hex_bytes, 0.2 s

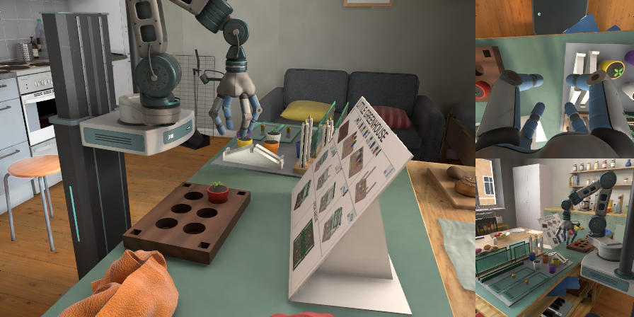R -2 293 1050, 0 100 -1, 90 0 43, 64, tips 0 -42 157, 42 0 158, 0 42 158, -42 0 157. Base. Camera 1234, 0 35 94, 100 -1 0

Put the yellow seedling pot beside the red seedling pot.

9F59758277FA80172F993800800800800800800800800800800800800800800800
